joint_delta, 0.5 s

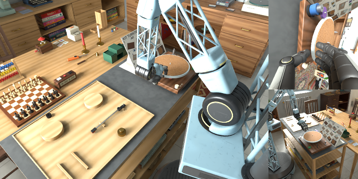R joints 21 37 -7 138 79 -46 -6, 392 -406 948, -16 -77 -62, -13 -61 79, 16, tips 0 -21 176, 30 17 178, 0 18 178, -30 18 178. Torso joints 558. Base. Camera 215 576 1709, 26 -70 -67, -94 -33 -1

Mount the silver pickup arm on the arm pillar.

R536467503526301554526520t500490500i500513500m500512500r500512500 B500500500
